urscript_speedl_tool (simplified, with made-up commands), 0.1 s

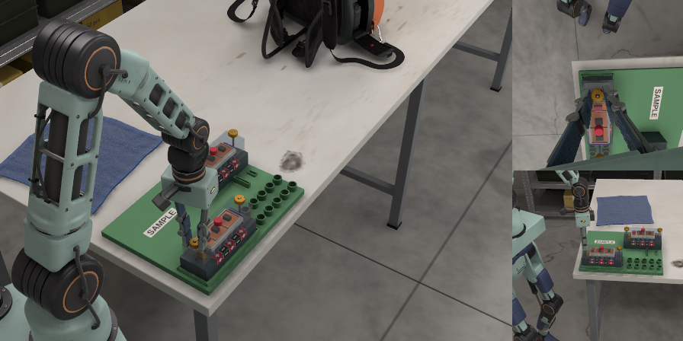R -129 1080 1020, 0 100 0, -93 0 36, 22. Base. Camera 2066, 0 66 75, 100 0 0

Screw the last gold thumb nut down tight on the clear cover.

speedl(in_tool([0.000, 0.000, 0.000, 0.03, -0.01, 1.93]), a=5)
rq_move(230)
set_base([0.000, 0.000, 0.00])
